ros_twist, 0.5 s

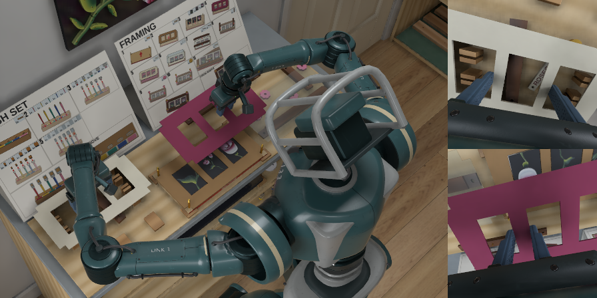R 463 -87 127, 18 1 -98, -1 100 1, 27. L 512 347 51, 1 0 -100, 1 100 0, 96. Base. Camera -326 693 1588, 39 -39 -83, -67 -74 3

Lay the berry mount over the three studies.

right_twist: {linear: {x: -0.125, y: 0.123, z: -0.045}, angular: {x: 0.00, y: 0.33, z: 0.00}}
right_gripper: {position: 0.014}
left_twist: {linear: {x: 0.000, y: 0.000, z: 0.000}, angular: {x: 0.00, y: 0.00, z: 0.00}}
left_gripper: {position: 0.084}
cmd_vel: {linear: {x: 0.000, y: 0.000}, angular: {z: 0.000}}
